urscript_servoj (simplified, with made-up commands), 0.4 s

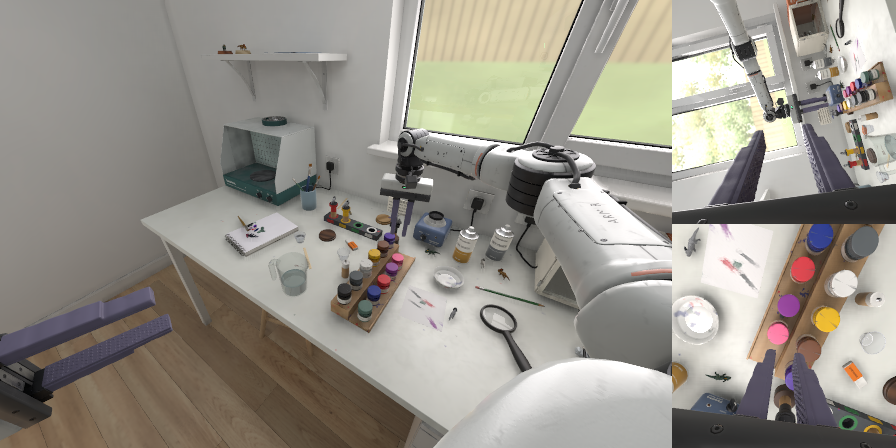R joints 95 56 -103 48 -82 85 -134, 532 -552 149, 0 0 -100, 81 58 0, 22. L joints 87 58 -105 107 12 42 151, 429 26 318, 1 -100 0, 8 0 -100, 46. Torso joints 332. Base. Head -35 34. Camera 141 -51 581, 68 -47 -56, -57 -82 0
right: servoj([1.6582, 0.9744, -1.7992, 0.8341, -1.4307, 1.4890, -2.3441])
right: rq_move(212)
left: servoj([1.5160, 1.0129, -1.8239, 1.8752, 0.2042, 0.7259, 2.6365])
left: rq_move(163)
set_torso([0.332])
set_base([0.000, 0.000, 0.0000])
set_head([-0.6095, 0.5933])

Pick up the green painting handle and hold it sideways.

right: servoj([1.6585, 0.9749, -1.7993, 0.8339, -1.4305, 1.4899, -2.3447])
left: servoj([1.5175, 1.0126, -1.8244, 1.8759, 0.2032, 0.7259, 2.6376])
set_base([-0.017, 0.000, -0.0060])
